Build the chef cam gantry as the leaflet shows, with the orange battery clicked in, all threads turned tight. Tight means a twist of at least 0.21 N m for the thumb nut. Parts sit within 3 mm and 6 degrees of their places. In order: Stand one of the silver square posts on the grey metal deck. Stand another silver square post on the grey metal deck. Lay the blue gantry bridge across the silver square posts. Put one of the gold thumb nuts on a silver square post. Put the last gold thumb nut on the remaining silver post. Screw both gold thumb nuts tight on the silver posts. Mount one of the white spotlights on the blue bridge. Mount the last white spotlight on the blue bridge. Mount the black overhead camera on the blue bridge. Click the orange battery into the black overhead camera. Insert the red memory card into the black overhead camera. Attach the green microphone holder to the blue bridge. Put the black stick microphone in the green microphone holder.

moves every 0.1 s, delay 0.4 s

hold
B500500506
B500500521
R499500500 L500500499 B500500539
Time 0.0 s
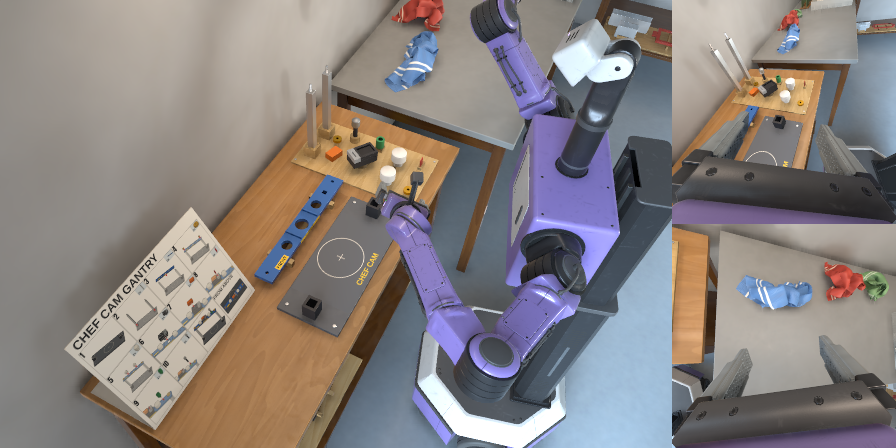C552 R622740649472585544528463589094e598685551 L545758477504550586591534476094e567722350

R498499499 B500500549
B500500545
B500500529
hold
R503501502 L501500503
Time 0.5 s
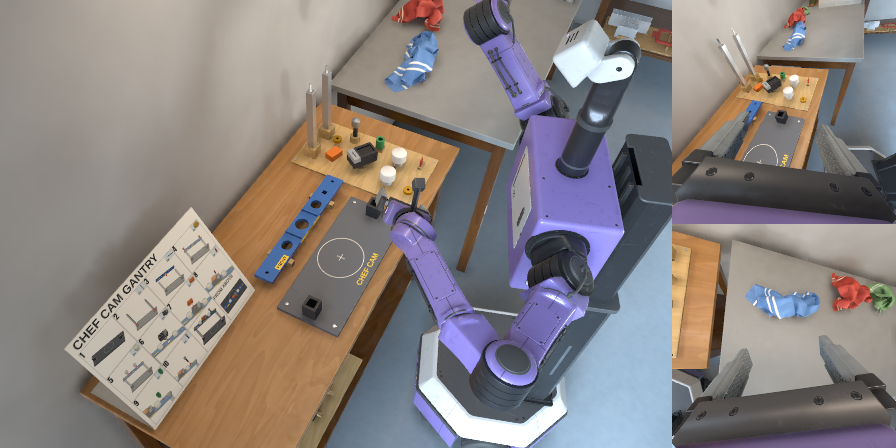C552 R609740648469585542522464591094e594685549 L544758471498551586593534482094e573722346

hold
R501500500
hold
hold
hold
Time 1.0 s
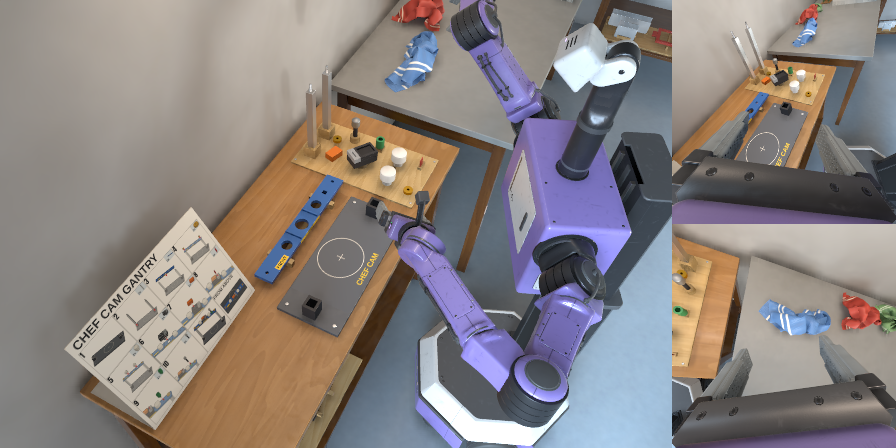C552 R595740645466585540515463592094e585685544 L543758463492550586594534489094e584722340

hold
R500491500
R500481500
R500471499
R500468499
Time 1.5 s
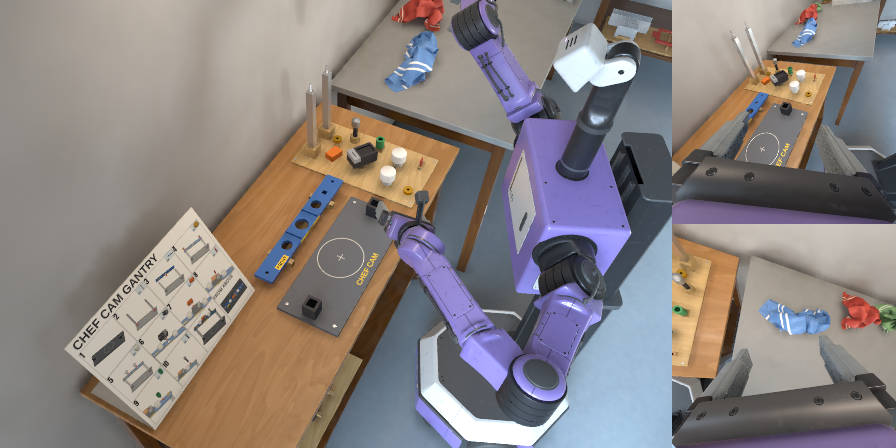C552 R596740645466585540515463592094e586685544 L543758464492550586594534489094e583722340

R500471500
R500477500
R500486500
R500492500
hold
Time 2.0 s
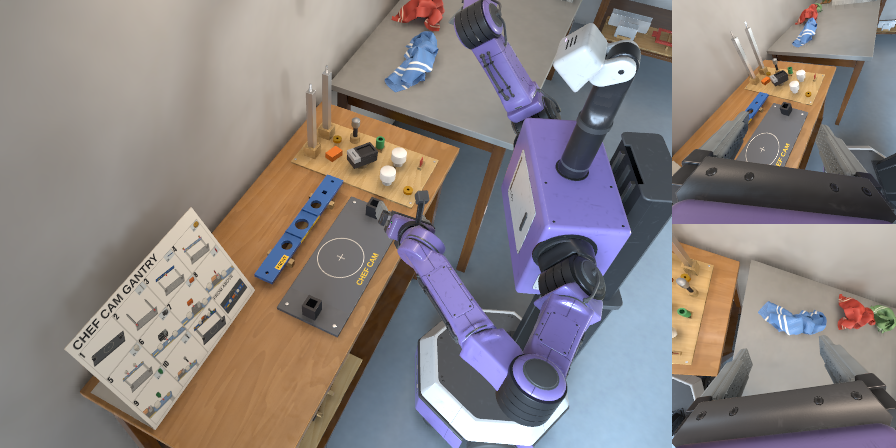C552 R596732644466585540515463592094e587684543 L543758463492550586594534489094e583722340

hold
hold
hold
R500491500
R500481500
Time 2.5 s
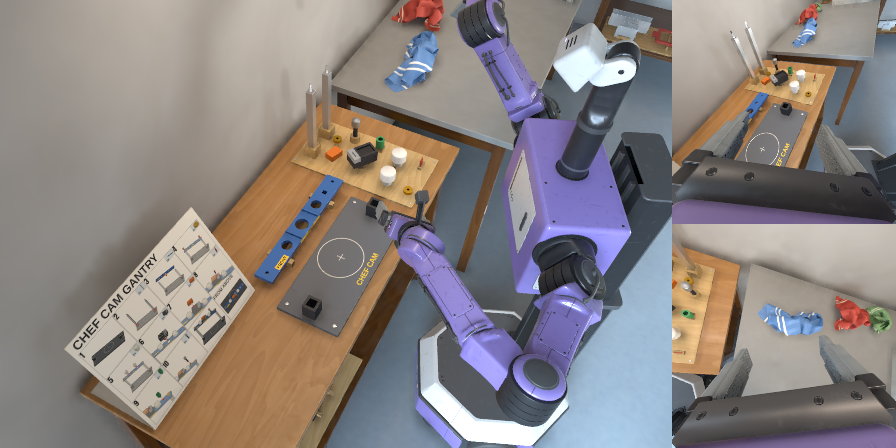C552 R596727645466585540515463592094e589683543 L543758463492550586594534489094e583722340

R500472500
R500468500
R500471500
R500477500
R500486500
hold
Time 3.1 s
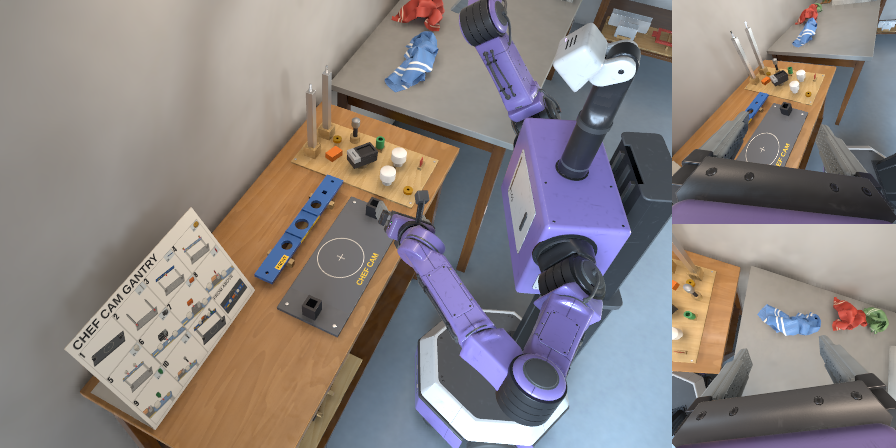C552 R596722645466585540515463592094e590682543 L543758463492550586594534489094e583722340

hold
hold
hold
R500490500
R500481500
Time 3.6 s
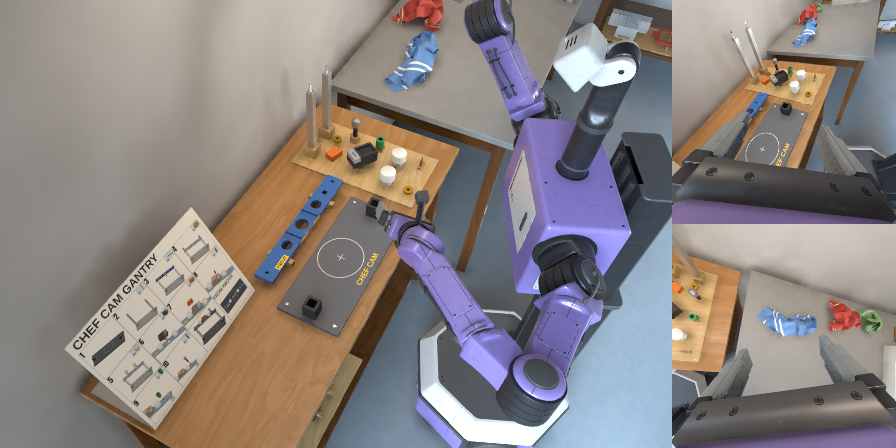C552 R596715645466585540515463592094e592680543 L543758463492550586594534489094e583722340

R501471500
R501468499
R501471500e507497504
R500477500
R500486500
hold
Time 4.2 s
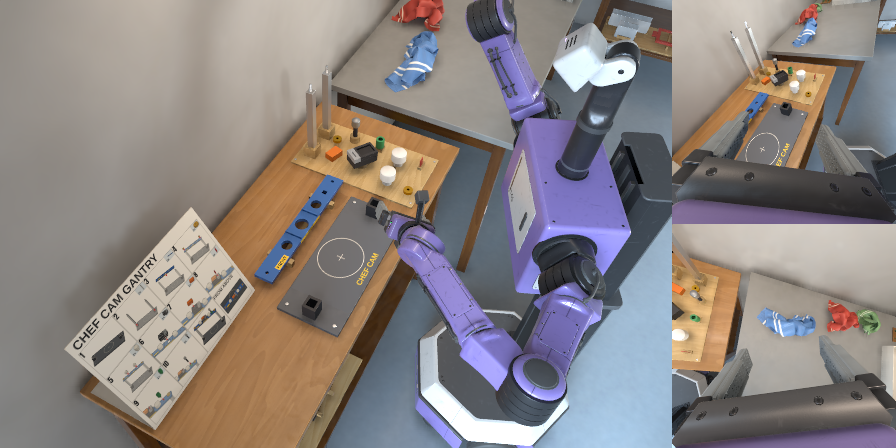C552 R596711645466585540515463592094e593679543 L543758463492550586594534489094e583722340

hold
hold
hold
hold
R491507492499499501500
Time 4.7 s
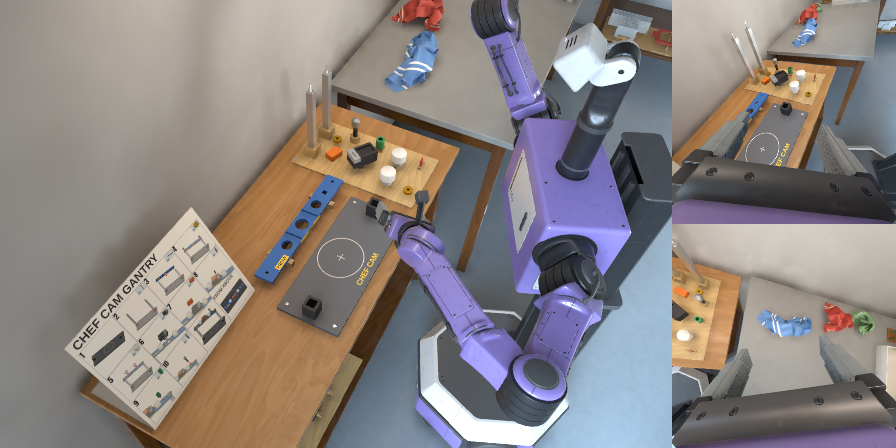C552 R596703645466585540515464592094e595678544 L543758463492550586594534489094e583722340

R482514483499497503500
R469524471497494506500
R459531461496492508500
R453536455494490510500
R450539451493489511500e486504464
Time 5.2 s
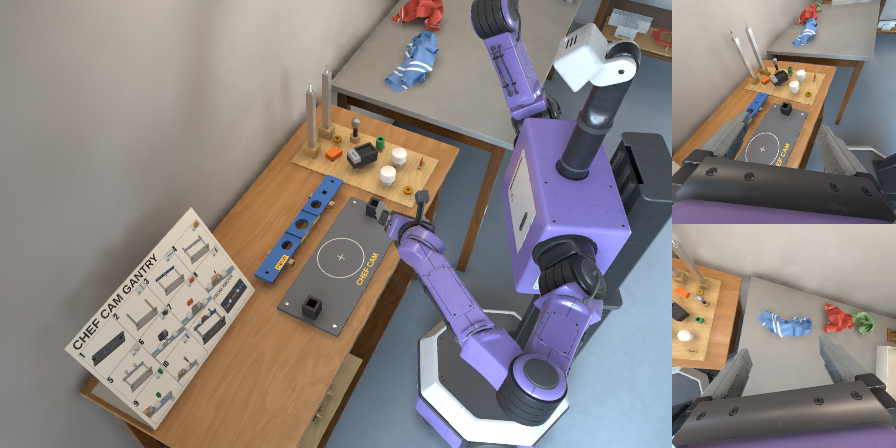C552 R595703644466585539515464592094e595678544 L543758464492550586594534489094e583722340

R450540450492488511500e488505466
R449540450492488511500e489506469
R449539449492487511500e491506471
R449539449491487512500e492506473
R450539449491487511500
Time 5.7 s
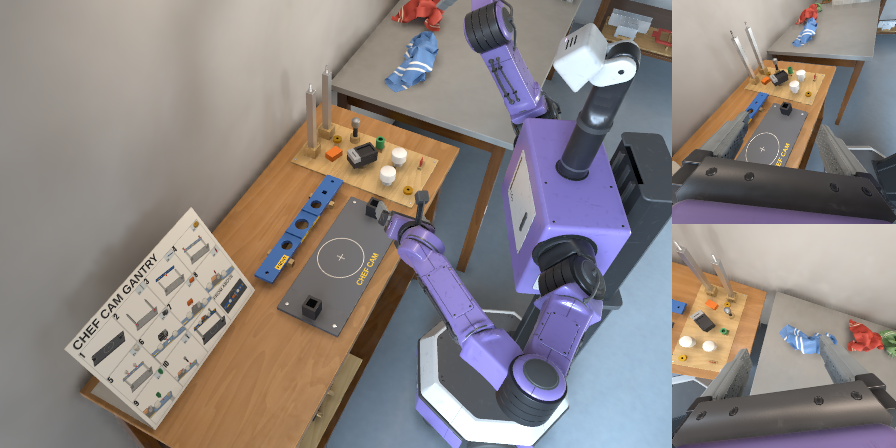C552 R579715629452583530509470595094e590679532 L543758463492550586594534489094e583722340

R450539449491488511500
R450539449490488511500
R450538449490488511500
R451538449490488510500
R451538449490488510500e499501493
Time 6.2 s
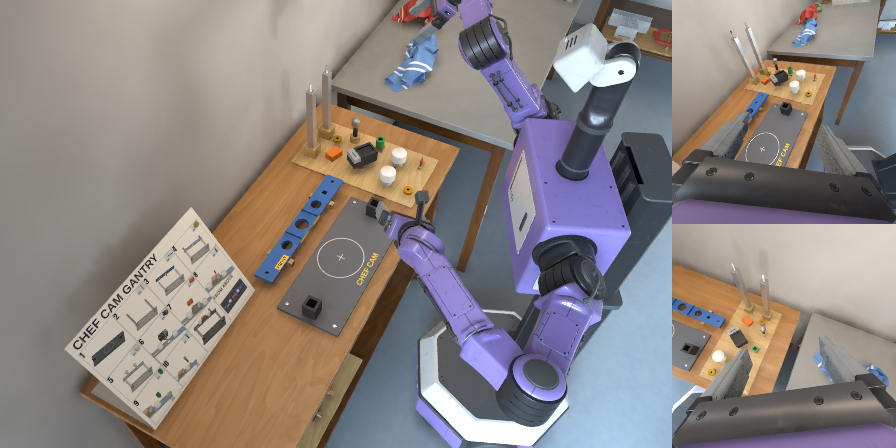C552 R560730610437577513496481598094e586681521 L543758463492550586594534489094e583722340

R452538449490488509500e508493502
R453537450490488509500e514486511
R457534454491489508500e510490512
R462529459492491507500e503497510
R469523468e501499508
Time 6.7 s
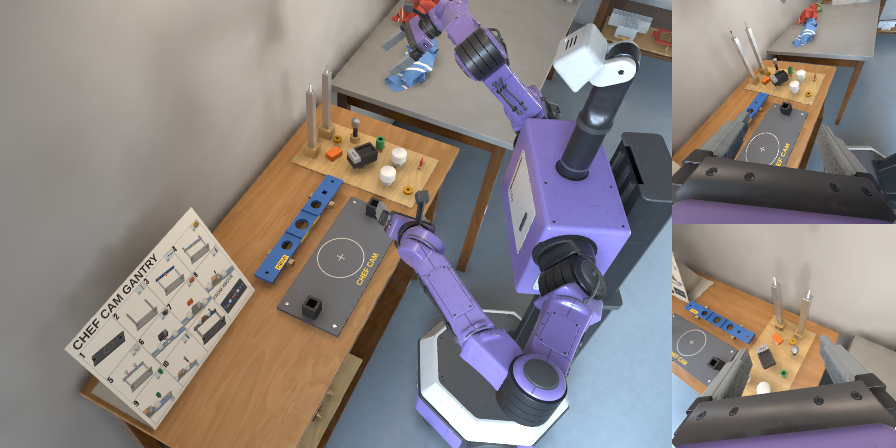C552 R541745591427568493483491598094e583684514 L543758463492550586594534489094e583722340

R477517477497496503500e503497507
R486510486e504496506
R493504493499499501500
hold
R499500499
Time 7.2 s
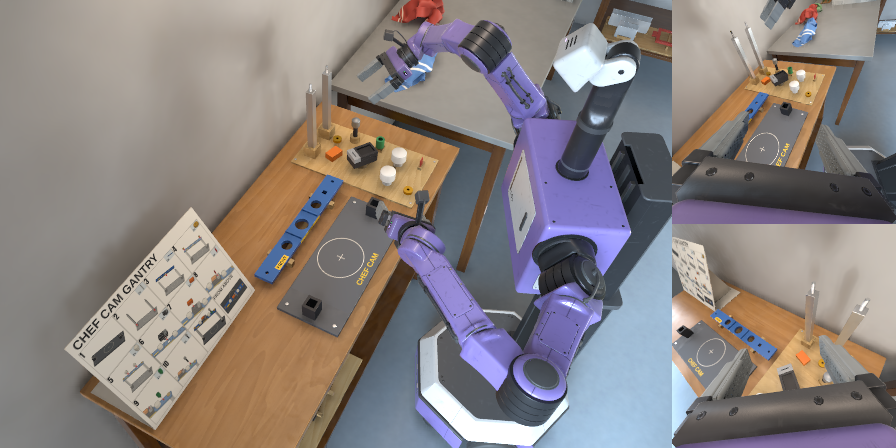C552 R526757576423560478472499596094e586682517 L543758463492550586594534489094e583722340

hold
hold
R500491500
R501481500
R500472500
R501468500
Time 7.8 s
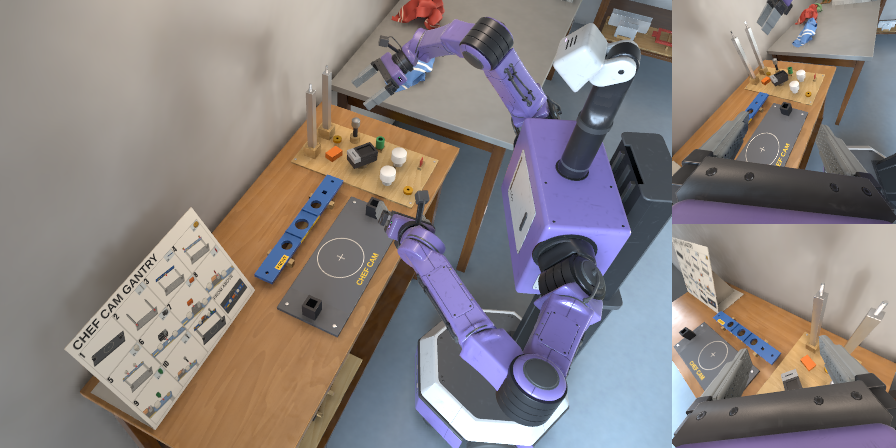C552 R523759573423559476471500596094e587681519 L543758463492550586594534489094e583722340

R500471500
R500477500
R500486500
hold
hold
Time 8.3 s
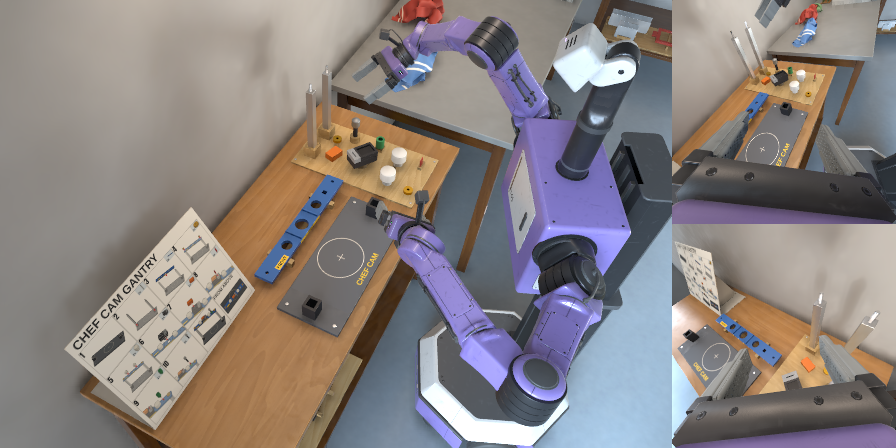C552 R523752573423559476471500596094e589679517 L543758463492550586594534489094e583722340

R500498500
hold
hold
R500491500
R500481500
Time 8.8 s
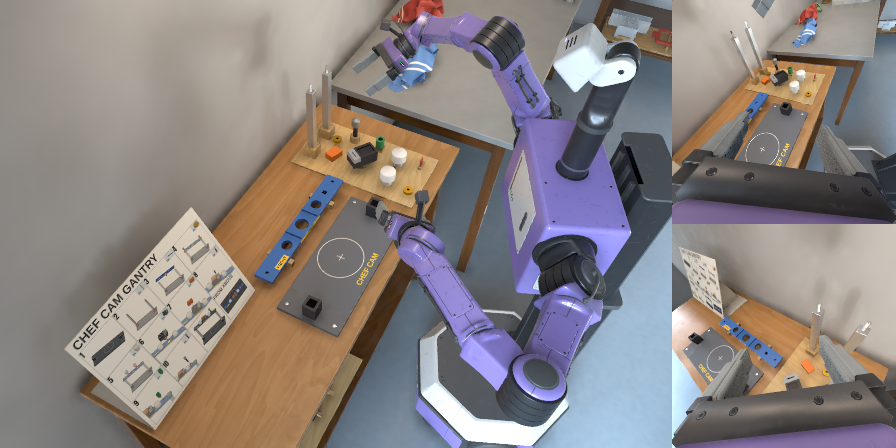C552 R523746573423559476471500596094e592678515 L543758463492550586594534489094e583722340

R500472500
R501468500
R500471500
R500477500
R500486500
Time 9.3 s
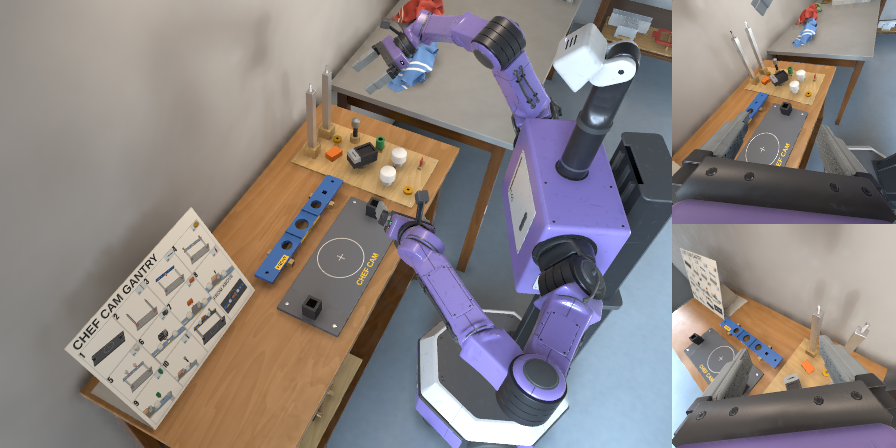C552 R523743573423559476471500596094e593677514 L543758463492550586594534489094e583722340

hold
hold
hold
hold
hold
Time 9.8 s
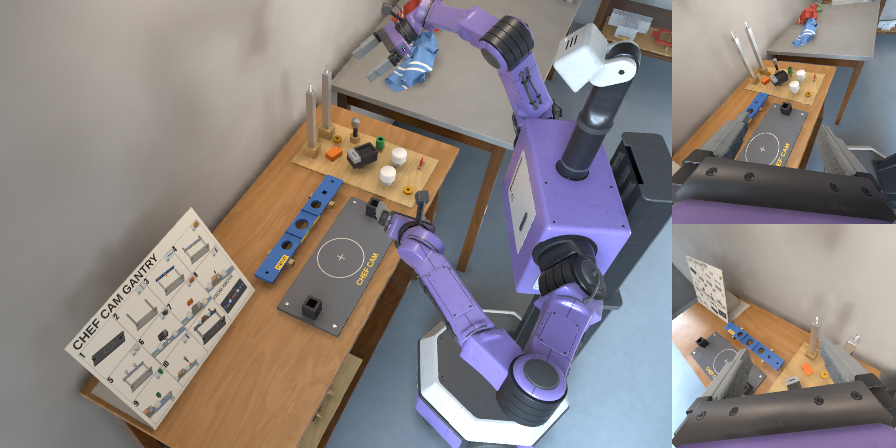C552 R523734573423559476471500596094e596676512 L543758463492550586594534489094e583722340

R499501500
R495504497497500500500
R488511491491501501500
R478520482483502502500
R469529473475503503500e485506518
R460537464466505504500e482508525
R455541455457507504500e481511532
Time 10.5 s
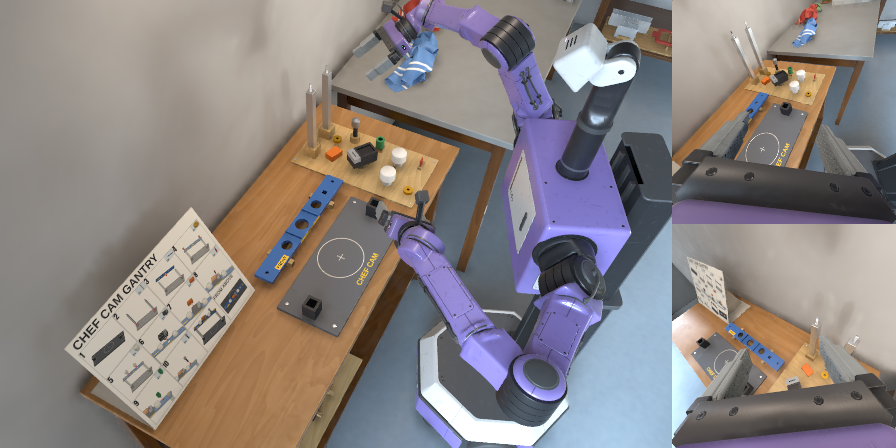C552 R523734572423558475471501596094e595676512 L543758463492550586594534489094e583722340

R452544448448510503500e478515537
R451543444440513502500e477519542
R452539443433517501500e476522545
R455534445427520499500e477526548
R459528451422522497500e479530549
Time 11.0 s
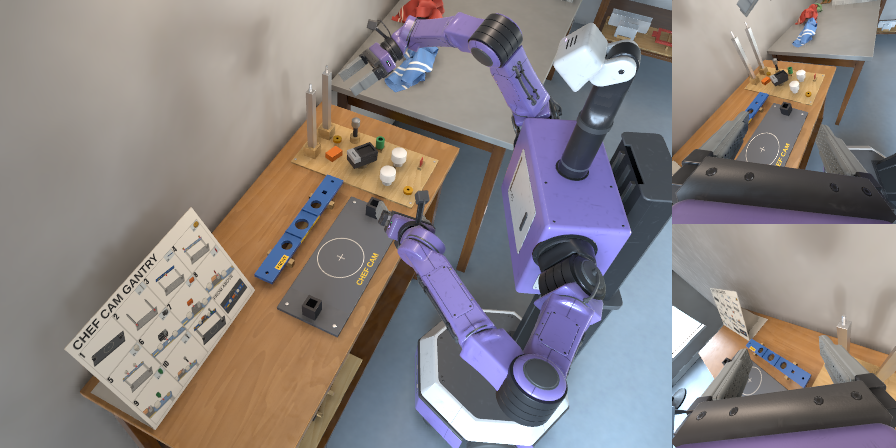C552 R510746561419543460475536590094e588679521 L543758463492550586594534489094e583722340

R464522460418524496500e482533550
R469518471417526494500e486535549
R474515482417527493500e490536548
R480514491418527493500e493536546
R485513499422527493500e497535543
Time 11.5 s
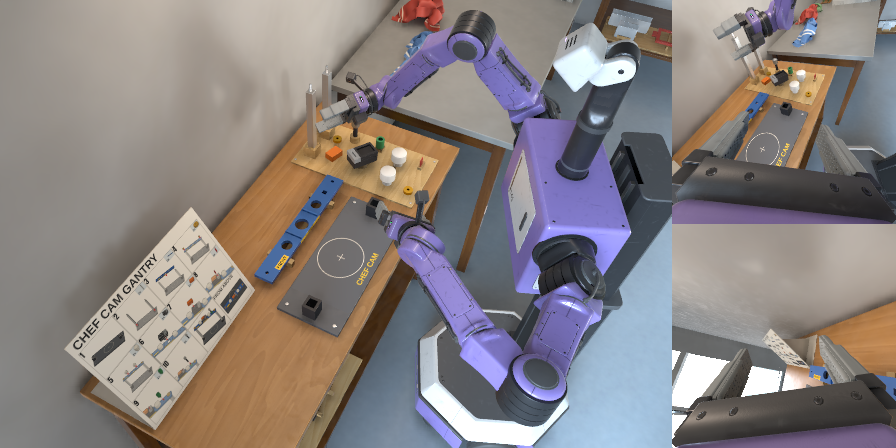C552 R492760540409504459490594531094e580689539 L543758463492550586594534489094e583722340

R490512505427526494500e500533540
R494511509434524494500e503529535
R498510510442521495500e505526531
R500509510451518496500e506522526
R501507509460515497500e506518521
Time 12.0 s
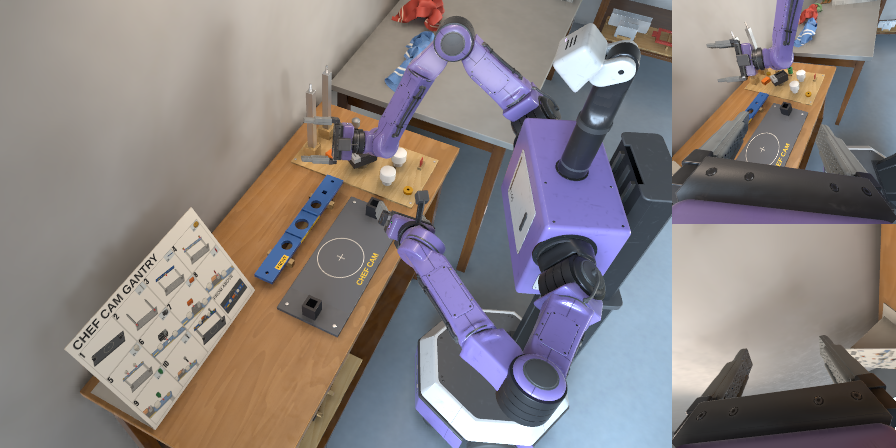C552 R483765534401487497492581442094e577700553 L543758463492550586594534489094e583722340

R501505507470512498500e505513515
R501503505481508499500
R501501502490504499500
hold
hold
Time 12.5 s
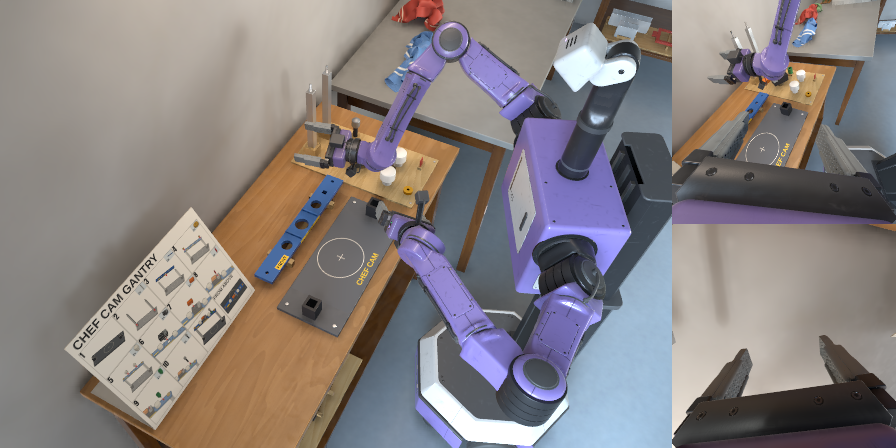C552 R482769537404504529473521406094e578710564 L543758463492550586594534489094e583722340

hold
R500500500
hold
hold
R500501500499500500500
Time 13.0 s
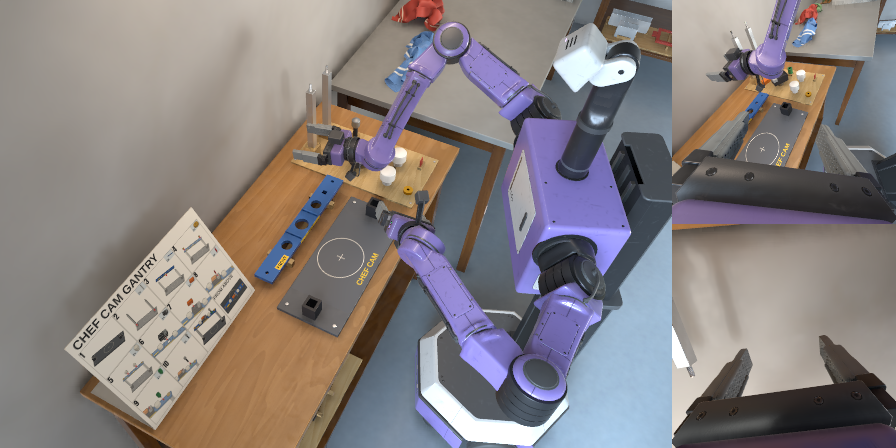C552 R482770539406510534466505406094e579712567 L543758463492550586594534489094e583722340

R499503498497499499500e500499499
R498505496495498498500e500496498
R497508494492496496500e500493496
R496511492488495495500e501490495
R496515491484495493500e502488494
R497518489480495491500e502485492
R498521488476495488500e503483490
R501522487472496486500e504480489
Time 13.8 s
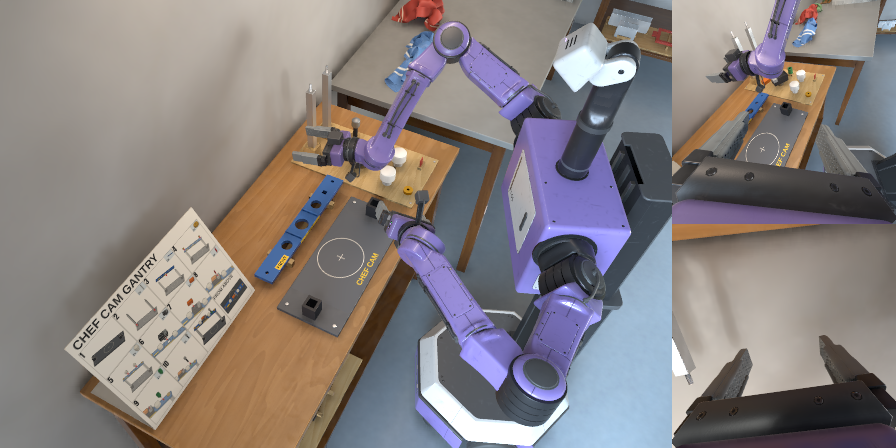C552 R481772537406514531469501405094e579711566 L543758463492550586594534489094e583722340

R504523487468498484500e506478488
R507522487464501482500e507476487
R511520487459504480500e508474485
R514516486456507478500e509473484
R518511486453510477500e511472482
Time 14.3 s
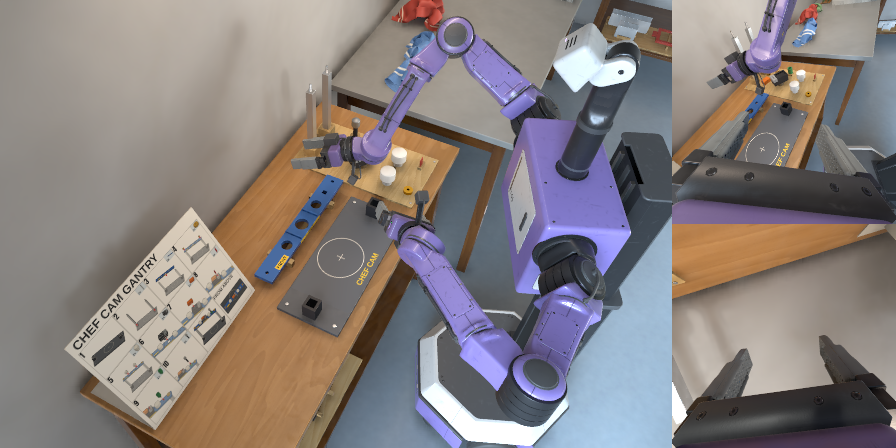C552 R480779533408534518473477406094e580706563 L543758463492550586594534489094e583722340

R521505487451514475500e513471480
R525501492450519474500e514470478
R529498505451525472500
R533495523454532472500
R535488544457538472500
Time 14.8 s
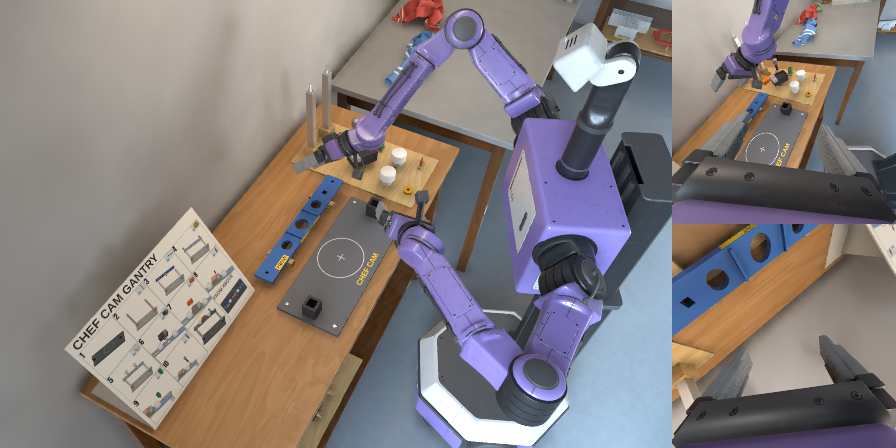C552 R485786528421561497457441432094e583696558 L543758463492550586594534489094e583722340

R535476559460544475500
R534461567462547479500e521471459
R532446567464547483500e523473458
R530432564465546489500e524476457
R527421558467543494500e524479459
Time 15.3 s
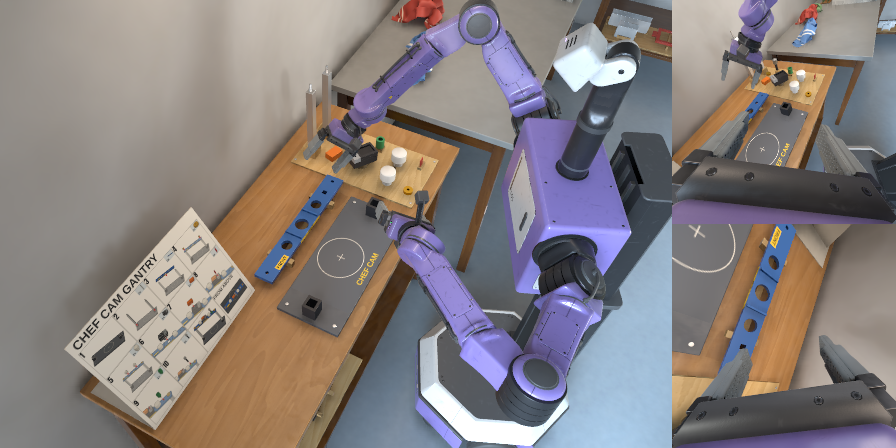C552 R498784536442579479419441503094e590682546 L543758463492550586594534489094e583722340

R526415551469540499500e525482462
R526412543471535502500e524485465
R527413536473530505500e523488468
R527417529476525506500e521491471
R526425522480520507500e519493475
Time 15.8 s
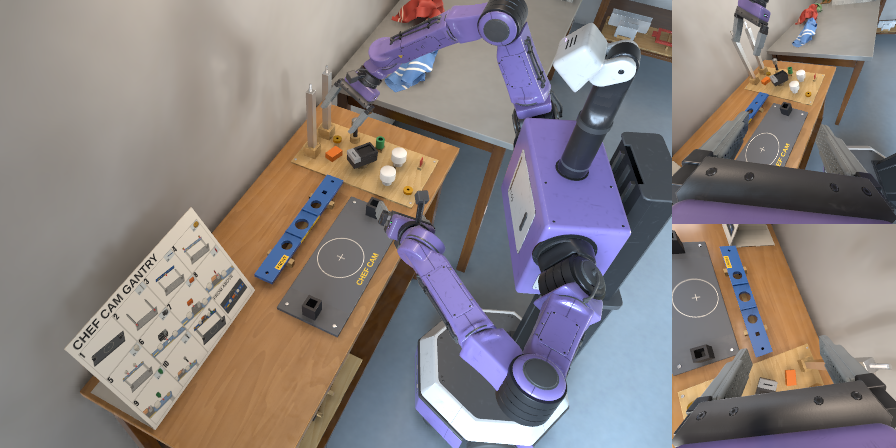C552 R508763558442578476431468565094e597675534 L543758463492550586594534489094e583722340

R524435517484516507500e516495479
R521447512487512506500e513497483
R517460508490508505500e510498487
R511474505494505503500
R506486503
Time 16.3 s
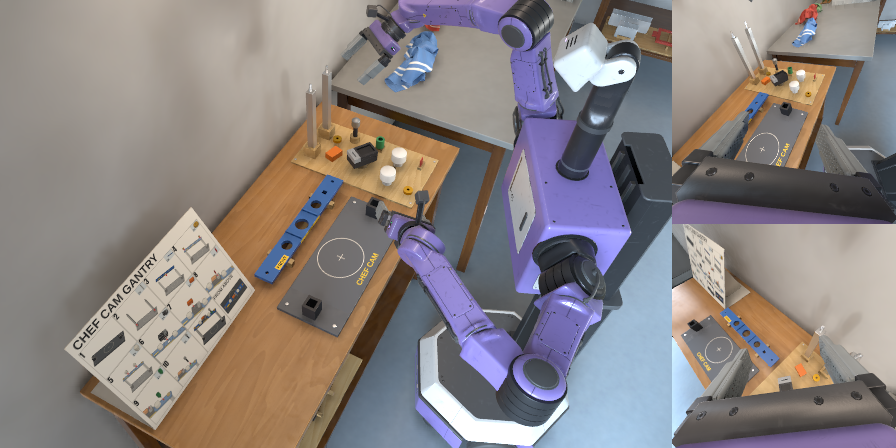C552 R519729571427564476463493593094e607669520 L543758463492550586594534489094e583722340

hold
R501498500
hold
hold
hold
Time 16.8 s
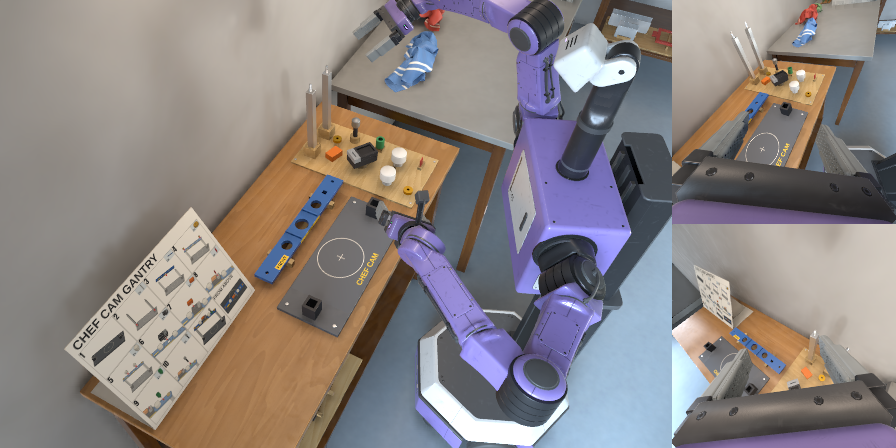C552 R523719573423559476471500596094e610669517 L543758463492550586594534489094e583722340

hold
R500503501499501499500
R499509503498503498500
R497520506497506495500e497500507
R496532509496509492500e496500511
R495546512495513489500e495500515
R496558515495517486500e493501519
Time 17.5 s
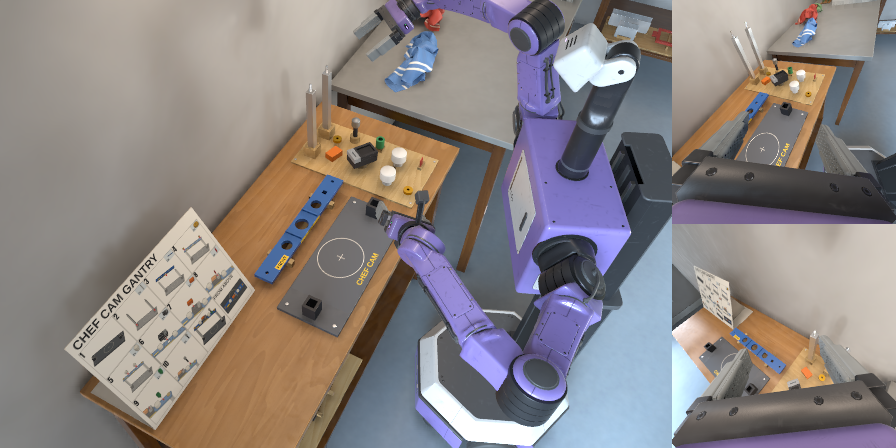C552 R523719573423559477471500596094e610669517 L543758463492550586594534489094e583722340

R498568516496519484500e492503522
R500576516498521483500e491504525
R503581516500522482500e490505527
R505582514502523483500e489506530
R506580511505522485500e489508531
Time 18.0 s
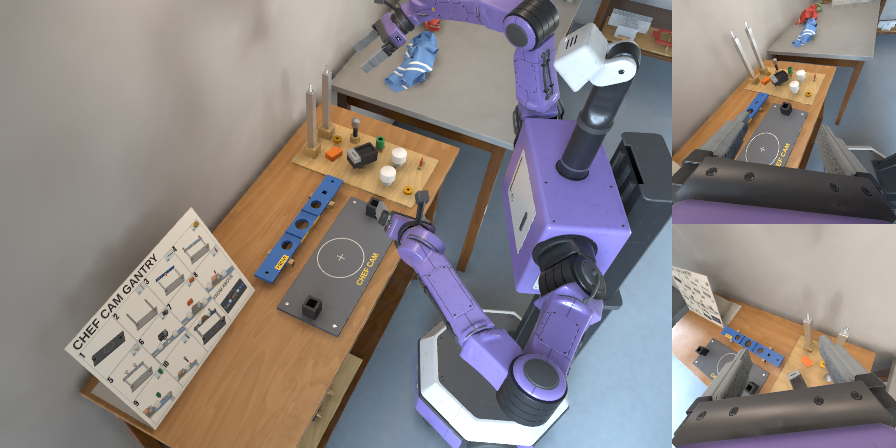C552 R522733577428567484486509599094e608669521 L543758463492550586594534489094e583722340

R505575508508520488500e489509532
R503567504510518492500e490511533
R500558500511516497500e490512533
R495547496512514502500
R490535492512512507500e492513531
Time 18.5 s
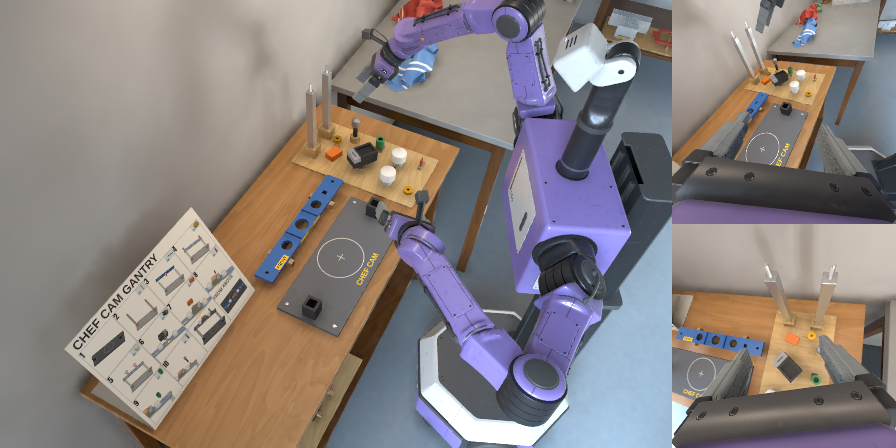C552 R522764582442581503516508598094e605671531 L543758463492550586594534489094e583722340

R487524488510510511500e494514530
R484514485508508514500e495514529
R481506482506506517500e496513527
R481500481504505518500
R483495482503504517500
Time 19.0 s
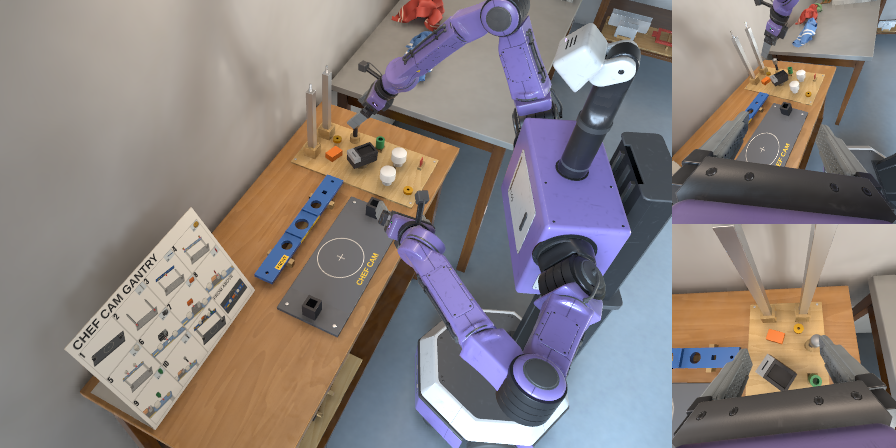C552 R521785581446580527536493593094e600676546 L543758463492550586594534489094e583722340

R485493484501504516500
R489493487501503513500
R492494490500502509500
R496496494500501506500
hold
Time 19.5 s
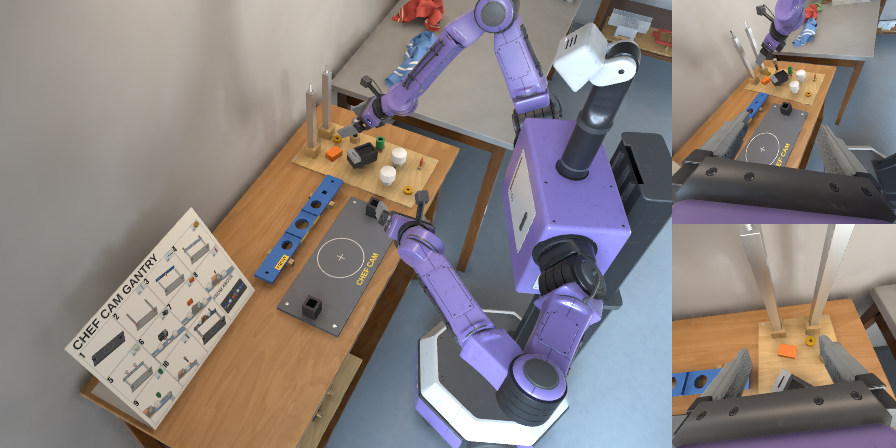C552 R515786575434566535544496590094e599680553 L543758463492550586594534489094e583722340

hold
hold
hold
R492507505 L494494490500498499500
R483515509500500500460 L486488479499495498500
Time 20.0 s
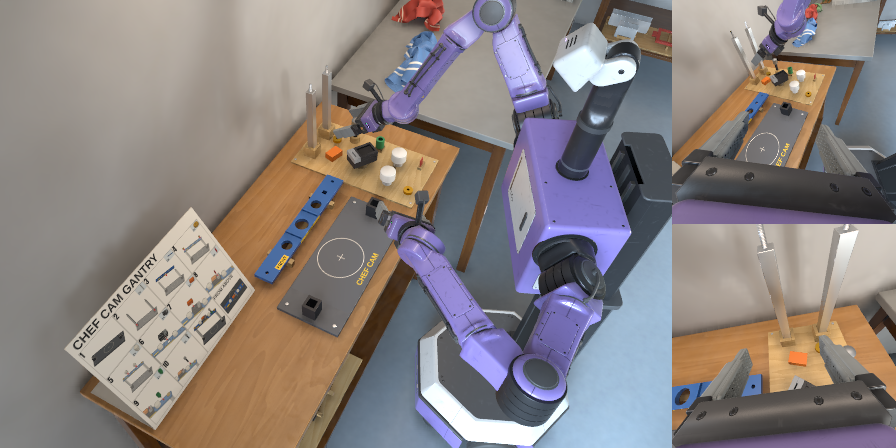C552 R512784572428559537546500589094e599682557 L543758463492550586594534489094e583722340

R475522513500499500460 L476479464498489496500
R471525514500499500468 L468473454497485493500
R474523513e477523506 L463469446497481492500
R480518511e481519503 L462467442497480491500
R488511507500500500500e488512500 L461466440497479490500
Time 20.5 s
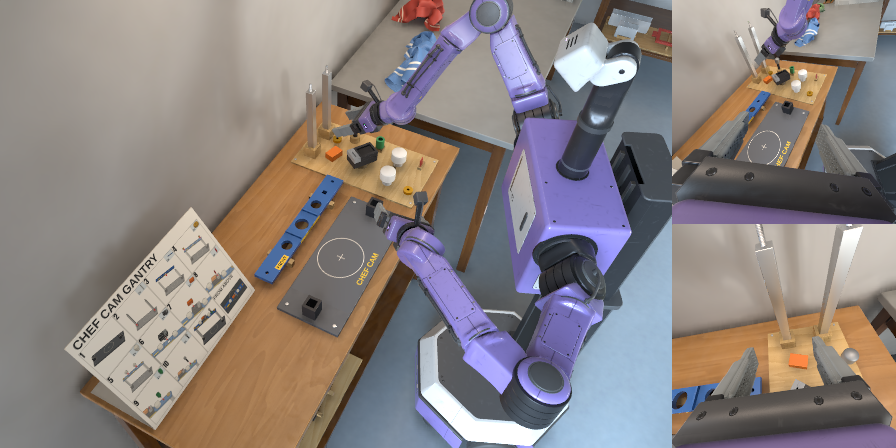C552 R510786574428559537546500589061e597684558 L541756460490551586594533491094e584723339

Re494506501 L461465439498478490500
L461465439498478490500
L461465439499478490500
L460465439499478490500
L460465439500478490500
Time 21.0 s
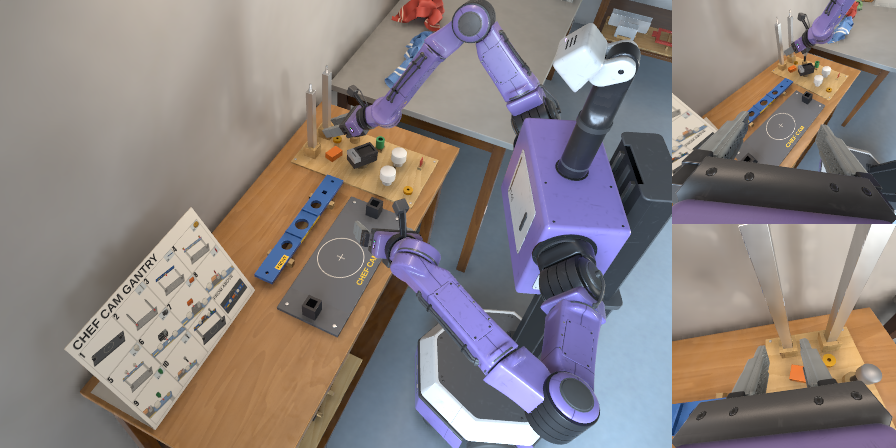C552 R501794578428559537545500589044e589692561 L527745440476556580597522513094e595725334

L461465439500478490500
L462466441501479490500
L466469446501481491500
L470472453501484493500
L476478463500489495500
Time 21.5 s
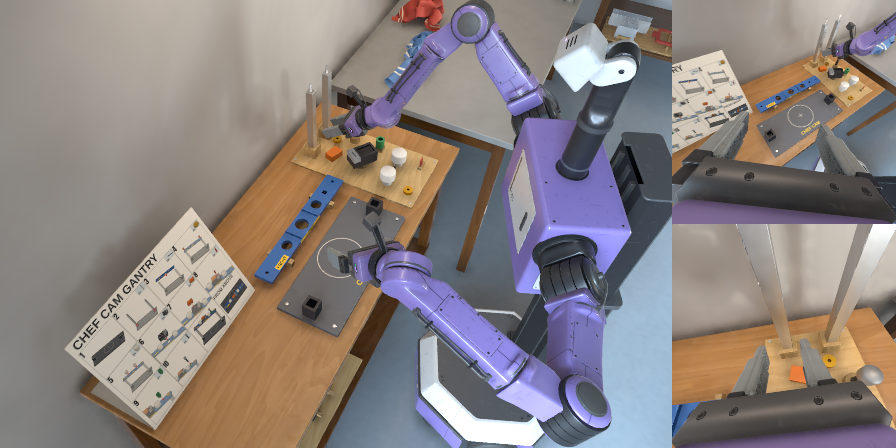C552 R501794578428559537545500589044e589693561 L511730415462561569590509542094e598723333

L482484473500493497500
L489490483
L495495491500498500500
R500500500 L498497496
hold
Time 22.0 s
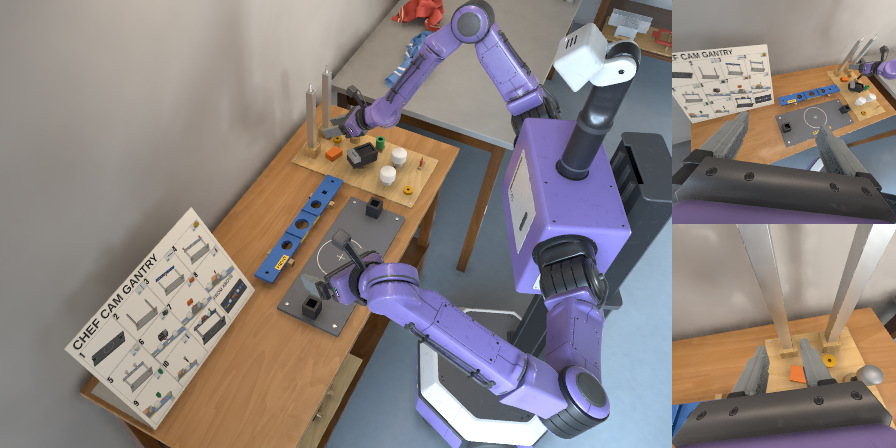C552 R501794578428559537545500589044e589693561 L501721399455564562581500558094e597719334

hold
hold
R494508503
R488514507
R481519511500499500500
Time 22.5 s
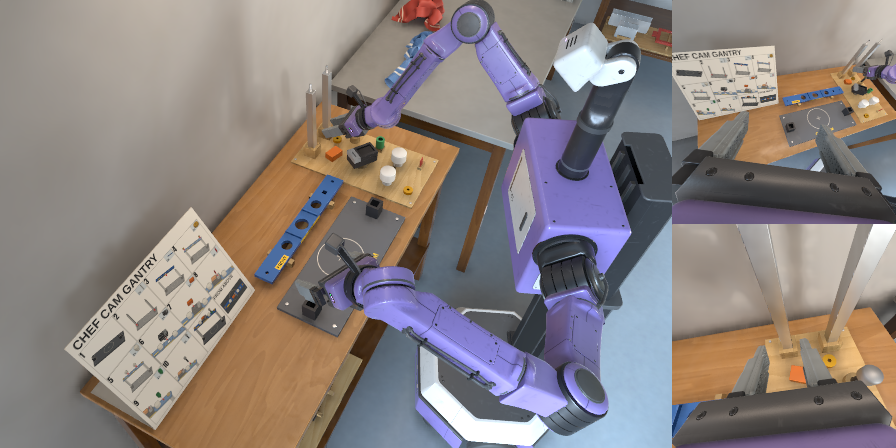C552 R501794578428559537545500589044e589693561 L499719395454564561580500560094e596718335

R476518513
R474513514
R474507513
R477502511
R481500509
R488500506
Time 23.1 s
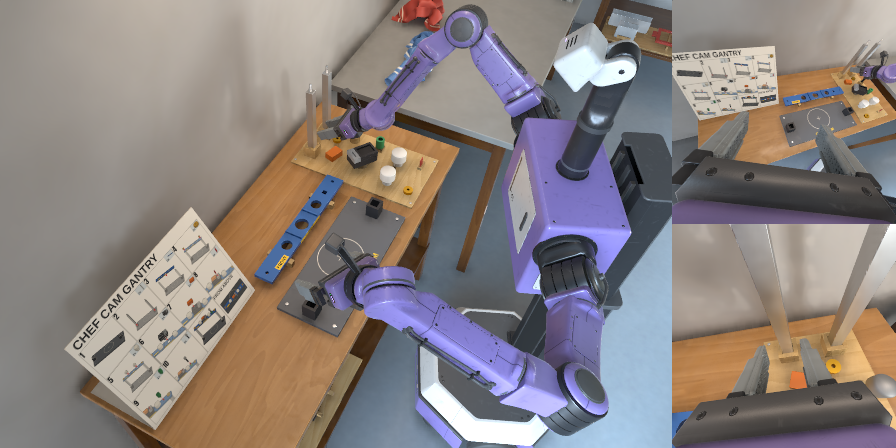C552 R497799581428559536545500589044e585698562 L499719395454564561580500560094e596718335

hold
hold
hold
hold
R500500500500500500460
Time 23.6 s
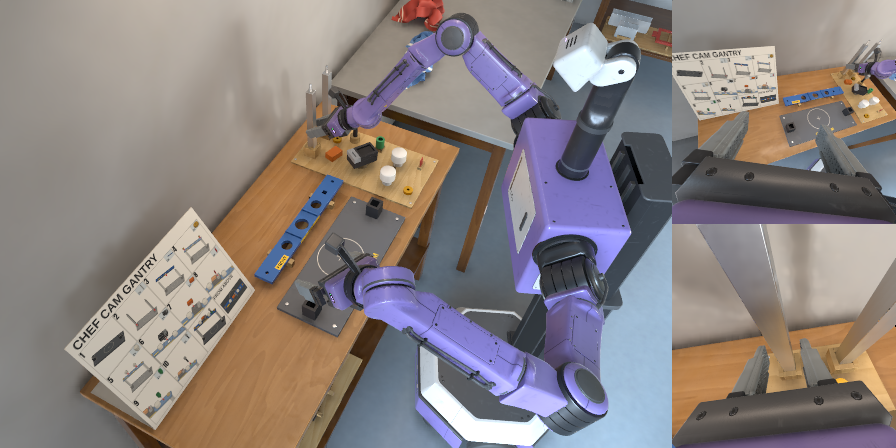C552 R488800585428559536545500589044e581703562 L499719395454564561580500560094e596718335

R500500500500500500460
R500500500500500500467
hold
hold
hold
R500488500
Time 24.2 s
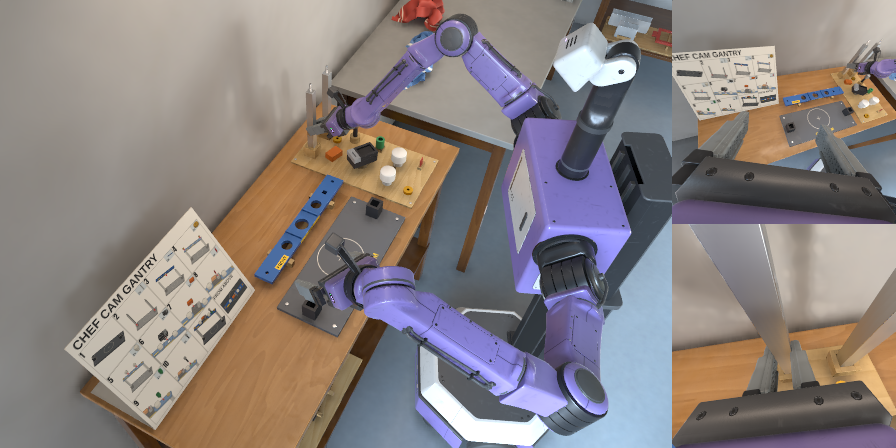C552 R488800585428559536545500589021e581703562 L499719395454564561580500560094e596718335

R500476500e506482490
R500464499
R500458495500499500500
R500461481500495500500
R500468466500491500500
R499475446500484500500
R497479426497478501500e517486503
